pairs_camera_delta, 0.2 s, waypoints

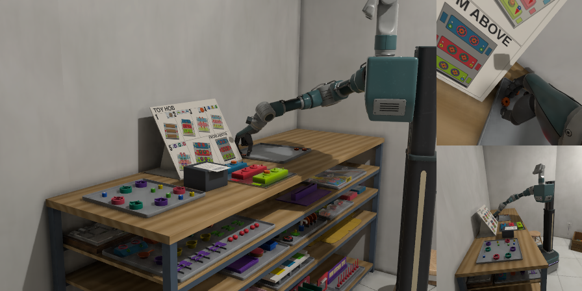R 117 34 2196, 1 98 20, -79 -12 60, 31, tips 15 24 124, 24 70 126, 7 70 125, -10 40 66, -21 39 60. Base. Camera 484, 0 -98 -20

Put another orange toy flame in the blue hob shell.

position x=+0 y=+0 z=+0 rotation rx=+0.0 ry=+0.1 rz=-0.1 grip=-9 thumb thumb_x=+0 thumb_y=+4 thumb_z=+1 index index_x=+0 index_y=-6 index_z=+0 middle middle_x=+0 middle_y=-5 middle_z=+0 ring ring_x=+0 ring_y=+0 ring_z=+0 little little_x=+0 little_y=+0 little_z=-1 | base forward=+0 left=+0 turn_left=+0.0
